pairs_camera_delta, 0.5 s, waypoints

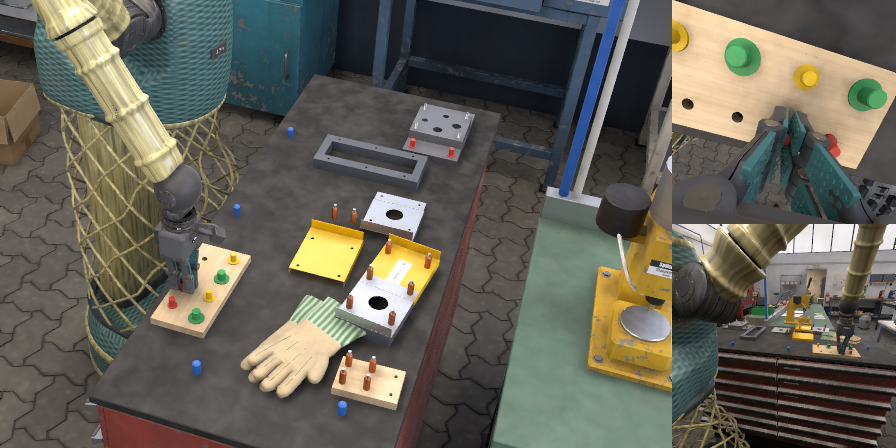R -302 113 1712, -7 78 62, -31 58 -76, 5. Base. Camera 1214, 7 -78 -62

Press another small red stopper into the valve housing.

position x=+2 y=-19 z=-16 rotation rx=+0.2 ry=-0.3 rz=-0.1 grip=-5 | base forward=+0 left=+0 turn_left=+0.0
